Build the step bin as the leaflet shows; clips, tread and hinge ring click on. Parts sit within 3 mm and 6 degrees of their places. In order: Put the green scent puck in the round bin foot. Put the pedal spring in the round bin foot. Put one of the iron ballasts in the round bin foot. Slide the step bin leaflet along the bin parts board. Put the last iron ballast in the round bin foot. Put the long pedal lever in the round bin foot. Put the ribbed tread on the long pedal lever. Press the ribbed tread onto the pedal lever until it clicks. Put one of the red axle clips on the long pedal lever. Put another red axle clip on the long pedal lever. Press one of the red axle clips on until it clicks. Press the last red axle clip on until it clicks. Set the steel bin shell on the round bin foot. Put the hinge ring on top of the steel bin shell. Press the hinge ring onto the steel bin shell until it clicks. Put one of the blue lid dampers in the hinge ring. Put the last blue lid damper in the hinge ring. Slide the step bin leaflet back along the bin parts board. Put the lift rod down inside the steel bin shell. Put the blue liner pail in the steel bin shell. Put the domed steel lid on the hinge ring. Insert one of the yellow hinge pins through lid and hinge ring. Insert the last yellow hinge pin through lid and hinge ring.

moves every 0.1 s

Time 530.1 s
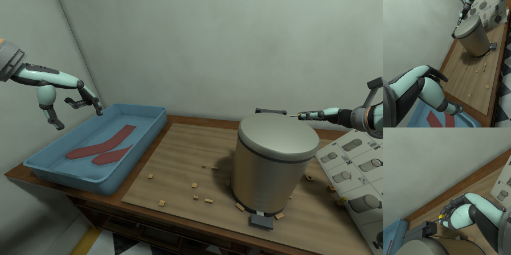C535 R584562348415526545552548571002t513533604i520550606m505544605e623543238 L438536315500600500428500430041t513497604i513424606m505463562e375519249

R500499500501499501500
R497499500
R495498500
R496498499
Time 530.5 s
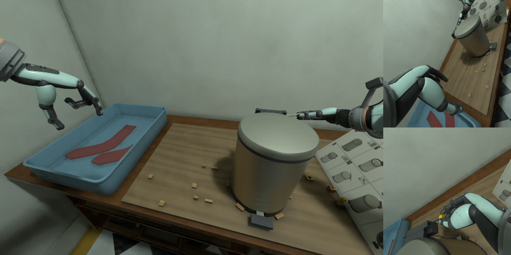C535 R583562349414525545551547572002t513533604i520550606m505544605e623544239 L438536315500600500428500430041t513497604i513424606m505463562e375519249

hold
hold
hold
hold
R501498498500500499500
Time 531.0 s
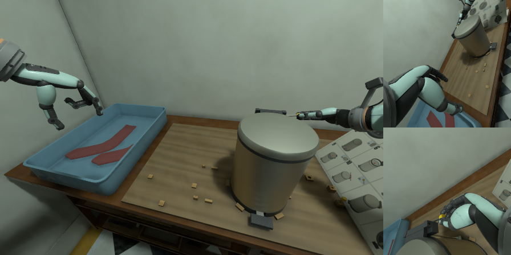C535 R583562349414525545551547572002t513533604i520550606m505544605e622544239 L438536315500600500428500430041t513497604i513424606m505463562e375519249

R504498497
R504498498500501499500
hold
hold
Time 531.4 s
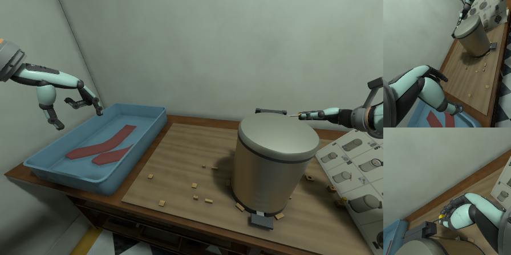C535 R584562348415527545552547571002t513533604i520550606m505544605e623543238 L438536315500600500428500430041t513497604i513424606m505463562e375519249

hold
R499498498499500499500
R499497498
R499497499500501499500
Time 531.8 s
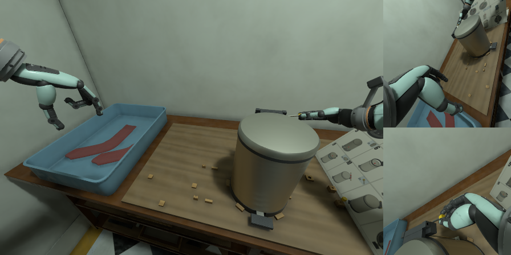C535 R584562348415528545553547571002t513533604i520550606m505544605e623543238 L438536315500600500428500430041t513497604i513424606m505463562e375519249

R498497499500501499500
R496498500500500499500
R495499500
hold
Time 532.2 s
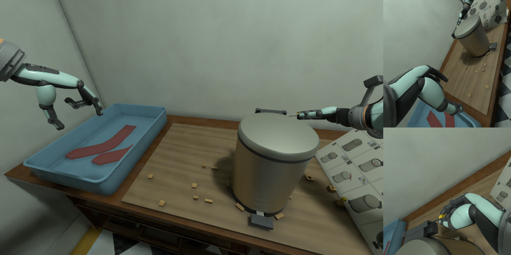C535 R583562349416529545554546570002t513533604i520550606m505544605e622542239 L438536315500600500428500430041t513497604i513424606m505463562e375519249

R498498499
hold
hold
R500499499
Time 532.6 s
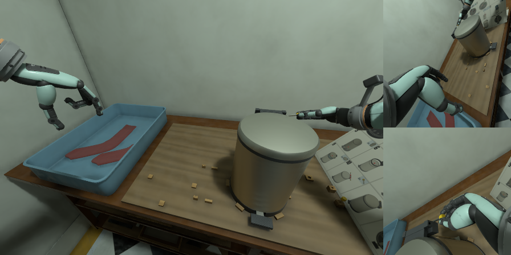C535 R583562349416529545554546570002t513533604i520550606m505544605e622542239 L438536315500600500428500430041t513497604i513424606m505463562e375519249

R502499498500499501500
R503499498500499502500
R503499498501499502500
R502499498
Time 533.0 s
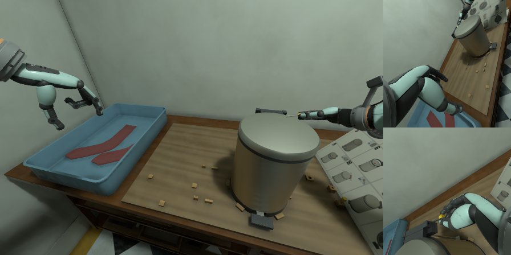C535 R584562348415527545552547571002t513533604i520550606m505544605e623543238 L438536315500600500428500430041t513497604i513424606m505463562e375519249

hold
hold
hold
R500499500500501501500
R501499501500502502500
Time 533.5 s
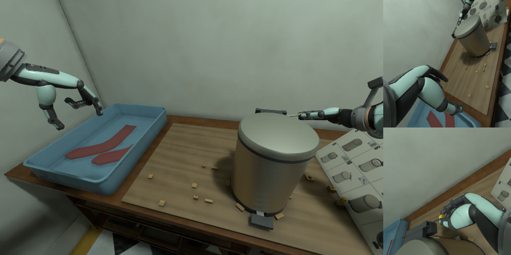C535 R584562348414526545552547571002t513533604i520550606m505544605e623543238 L438536315500600500428500430041t513497604i513424606m505463562e375519249

hold
hold
hold
R499498498500500499500
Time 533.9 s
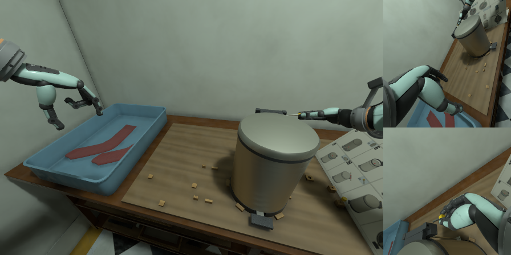C535 R584562349415525546552548571002t513533604i520550606m505544605e623543238 L438536315500600500428500430041t513497604i513424606m505463562e375519249

R499498498500501498500
R500498499499501497500
R500498499499501497500
hold
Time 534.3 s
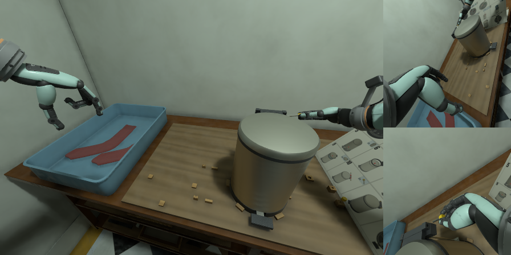C535 R584562349416529547555547569002t513533604i520550606m505544605e623542239 L438536315500600500428500430041t513497604i513424606m505463562e375519249

hold
R500498499500500499500
R499498499500500498500
R498498499
